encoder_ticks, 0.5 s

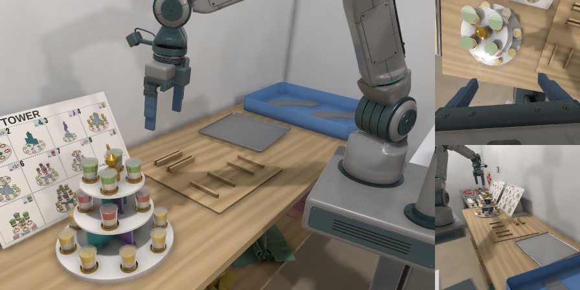R joints -61 26 -28 90 10 63 24, 478 338 336, 9 0 -100, 13 -99 1, 110. Torso joints 580. Camera 30 962 630, 41 -81 -43, -88 -47 6
1354,2339,1725,3075,2162,2764,2318,110,580

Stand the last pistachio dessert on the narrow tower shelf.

done
